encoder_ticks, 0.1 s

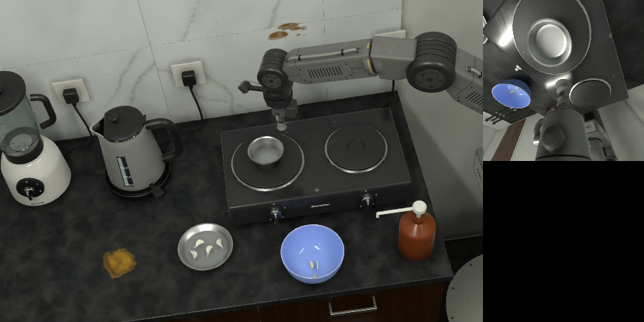R joints 13 49 -7 58 5 73 1, 651 -175 200, 0 0 -100, -34 -94 0, 40. Torso joints 522. Camera 679 1109 1660, 4 -63 -77, -99 8 -12
2197,2601,1974,2711,2106,2881,2057,40,522

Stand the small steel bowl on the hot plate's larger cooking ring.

2193,2549,1972,2781,2103,2867,2055,40,522
